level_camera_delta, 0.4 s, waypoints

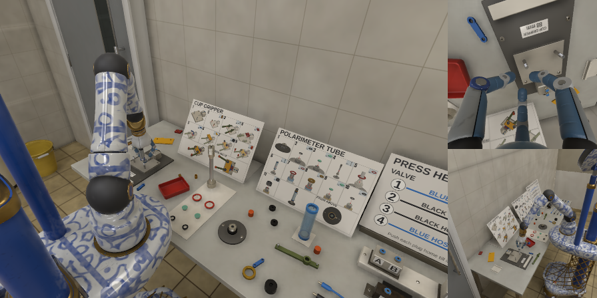R -351 733 989, -1 99 17, -14 -17 98, 29, tips 0 -22 146, 19 11 146, -19 11 147. Base. Camera 1631, 1 57 82, 100 -2 0

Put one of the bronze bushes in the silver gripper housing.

R537493495508569515501t500500500i500500500m500500500 B500500500
